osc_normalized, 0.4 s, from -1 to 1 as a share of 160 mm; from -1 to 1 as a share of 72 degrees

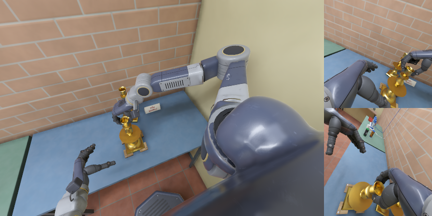R 469 -117 251, -1 0 -100, 60 80 -1, 26, tips 13 26 124, 24 68 125, 5 66 124, -9 40 59, -21 39 53. L 387 33 241, 31 -78 -55, -94 -33 -6, 96, tips 15 12 123, 21 -106 124, 4 -106 125, -13 -107 122, -28 -104 102. Base. Camera 94 -48 763, 50 -39 -77, -61 -79 0

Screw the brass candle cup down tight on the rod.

[-0.004, 0.003, -0.001, 0.000, 0.003, -0.353, 0.76, 0.000, 0.000, 0.000, 0.000, 0.000, 0.000, 0.000, 0.000, 0.000, -0.004, 0.008, -0.015, -0.002, 0.006, -0.011, 0.001, 0.002, 0.000, 0.000, 0.000, 0.000, -1.00, 0.000, 0.000, 0.000, 0.000, 0.000, 0.000, 0.000, 0.000, 0.000, 0.000, 0.000, 0.000, 0.000, 0.000, 0.000, 0.000, 0.000, 0.000]
